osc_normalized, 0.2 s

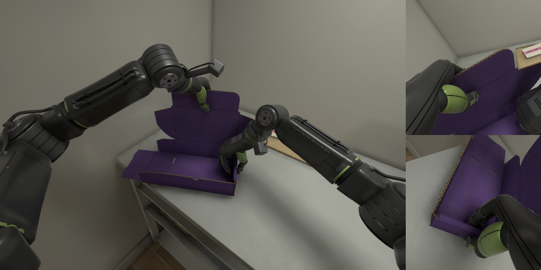R 521 47 40, -5 -15 -99, 3 99 -15, 6, tips 15 33 124, 23 52 125, 6 56 123, -10 44 54, -22 42 50. L 569 153 220, 15 -23 -96, -99 -4 -15, 0, tips 16 -53 121, 21 -65 124, 4 -64 124, -12 -64 121, -28 -89 109. Base. Head 17 39. Camera 100 25 522, 74 22 -63, 29 -96 0

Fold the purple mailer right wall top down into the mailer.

[-0.001, 0.001, -0.007, 0.000, 0.000, 0.000, 1.00, -0.003, -0.005, 0.007, -0.004, -0.020, -0.006, 0.000, -0.007, -0.001, 0.000, 0.000, 0.000, 0.000, 0.000, 0.000, 0.001, -0.002, -0.001, 0.004, 0.003, 0.000, 1.00, 0.000, 0.000, 0.000, 0.000, 0.000, 0.000, 0.000, 0.000, 0.000, 0.000, 0.000, 0.000, 0.000, 0.000, 0.000, 0.000, 0.000, 0.000, 0.000, 0.000]
